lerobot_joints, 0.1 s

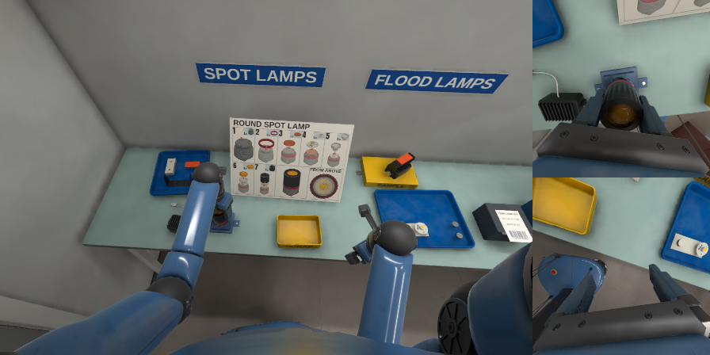R joints 24 -22 133 0 -98 136, 319 -322 150, 22 -10 -97, 33 -93 17, 94. L joints -15 18 78 0 -96 165, 529 95 76, 0 0 -100, -50 -87 0, 57. Torso joints 772. Base. Camera 101 -9 887, 56 -7 -82, -13 -99 0
{"right_j1.pos": 24.1, "right_j2.pos": -21.7, "right_j3.pos": 133.1, "right_j4.pos": 0.0, "right_j5.pos": -97.9, "right_j6.pos": 135.6, "right_grip.pos": 100, "left_j1.pos": -15.1, "left_j2.pos": 18.0, "left_j3.pos": 78.1, "left_j4.pos": -0.1, "left_j5.pos": -96.4, "left_j6.pos": 165.1, "left_grip.pos": 61, "t1.pos": 772.0, "forward.pos": 0.0, "left.pos": 0.0, "turn_left.pos": 0.0}

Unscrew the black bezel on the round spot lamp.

{"right_j1.pos": 24.1, "right_j2.pos": -21.7, "right_j3.pos": 133.1, "right_j4.pos": 0.0, "right_j5.pos": -97.9, "right_j6.pos": 135.6, "right_grip.pos": 100, "left_j1.pos": -15.1, "left_j2.pos": 18.0, "left_j3.pos": 78.1, "left_j4.pos": 0.0, "left_j5.pos": -96.4, "left_j6.pos": 165.7, "left_grip.pos": 72, "t1.pos": 772.0, "forward.pos": 0.1, "left.pos": 0.0, "turn_left.pos": 0.0}
